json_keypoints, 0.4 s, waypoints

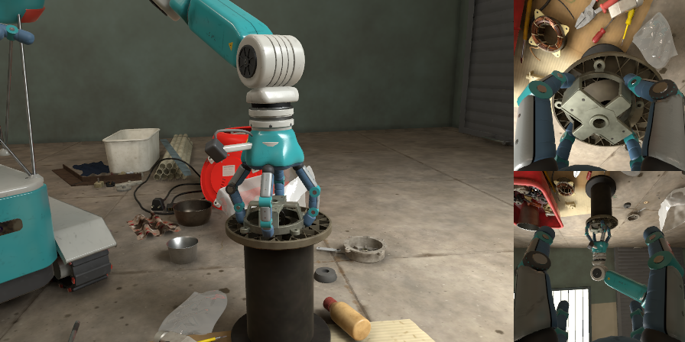R 432 -10 421, 49 68 -54, -32 72 61, 126, tips 0 -73 123, 72 0 123, 0 73 123, -72 0 123. L 630 256 213, 1 -1 -100, -87 -50 0, 78, tips 0 46 123, 46 0 123, 0 -46 123, -46 0 123. Camera 989 -177 413, -65 72 -23, 75 66 -3
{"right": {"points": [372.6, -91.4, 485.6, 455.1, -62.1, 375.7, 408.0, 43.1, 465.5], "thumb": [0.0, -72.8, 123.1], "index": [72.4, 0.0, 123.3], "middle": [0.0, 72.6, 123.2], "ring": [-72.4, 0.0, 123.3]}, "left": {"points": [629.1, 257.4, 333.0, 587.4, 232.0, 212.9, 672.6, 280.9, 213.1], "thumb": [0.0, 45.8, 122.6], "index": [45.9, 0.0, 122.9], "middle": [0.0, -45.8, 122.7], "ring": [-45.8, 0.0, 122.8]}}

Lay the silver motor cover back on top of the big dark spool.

{"right": {"points": [372.5, -91.4, 486.0, 455.2, -62.2, 376.2, 408.0, 43.0, 465.9], "thumb": [0.0, -72.5, 123.2], "index": [72.3, 0.0, 123.3], "middle": [0.0, 72.9, 123.1], "ring": [-72.3, 0.0, 123.3]}, "left": {"points": [628.9, 258.2, 332.9, 583.9, 230.6, 212.6, 676.2, 283.8, 213.1], "thumb": [0.0, 50.8, 122.6], "index": [51.0, 0.0, 123.5], "middle": [0.0, -50.9, 123.4], "ring": [-50.7, 0.0, 123.0]}}
